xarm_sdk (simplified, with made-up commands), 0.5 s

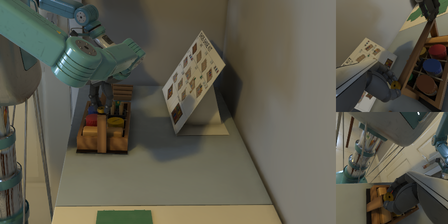R 330 14 160, 0 -1 -100, -68 73 -1, 20, tips 15 29 124, 23 64 125, 6 63 125. L 345 324 161, 0 1 -100, -88 47 1, 19, tips 15 -28 125, 24 -62 125, 7 -62 126. Base. Camera 389 -1411 800, 9 91 -41, 100 -8 5
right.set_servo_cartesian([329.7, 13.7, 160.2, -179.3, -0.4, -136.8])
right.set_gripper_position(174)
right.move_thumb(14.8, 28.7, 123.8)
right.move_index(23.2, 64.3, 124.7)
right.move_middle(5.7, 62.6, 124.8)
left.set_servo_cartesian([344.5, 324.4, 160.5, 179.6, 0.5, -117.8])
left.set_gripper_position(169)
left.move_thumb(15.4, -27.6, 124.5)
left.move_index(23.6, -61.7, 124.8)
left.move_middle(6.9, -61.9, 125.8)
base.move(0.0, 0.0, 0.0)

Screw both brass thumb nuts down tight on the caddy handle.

right.set_servo_cartesian([327.9, 13.4, 160.2, -179.6, -0.2, -187.1])
right.set_gripper_position(36)
right.move_thumb(16.8, 48.0, 117.8)
right.move_index(22.1, 54.2, 121.7)
right.move_middle(5.8, 52.4, 120.7)
left.set_servo_cartesian([343.6, 326.0, 160.9, 179.6, -0.2, -167.4])
left.set_gripper_position(38)
left.move_thumb(16.6, -50.5, 117.6)
left.move_index(21.8, -51.9, 122.1)
left.move_middle(6.1, -49.0, 120.9)
base.move(0.0, 0.1, 0.0)
